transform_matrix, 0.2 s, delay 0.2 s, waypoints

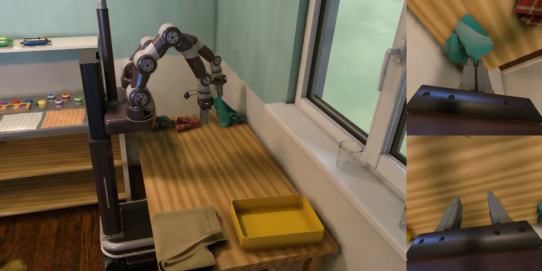R 386 -161 237, 0 1 -100, 1 100 1, 50. L 595 240 192, 17 -4 -99, -69 71 -14, 7. Base. Camera -46 -1781 1074, 22 84 -49, 97 -25 1
right matrix: -1.000 0.005 0.003 0.386 0.005 1.000 0.009 -0.161 -0.003 0.009 -1.000 0.237; gripper: 0.050
left matrix: -0.707 -0.687 0.166 0.595 -0.701 0.712 -0.040 0.240 -0.090 -0.145 -0.985 0.192; gripper: 0.007
base: 0.000 0.000 0.000

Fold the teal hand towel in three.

right matrix: -1.000 0.005 0.003 0.386 0.005 1.000 0.010 -0.161 -0.003 0.010 -1.000 0.237; gripper: 0.051
left matrix: -0.545 -0.789 0.284 0.592 -0.820 0.572 0.015 0.231 -0.174 -0.224 -0.959 0.262; gripper: 0.008
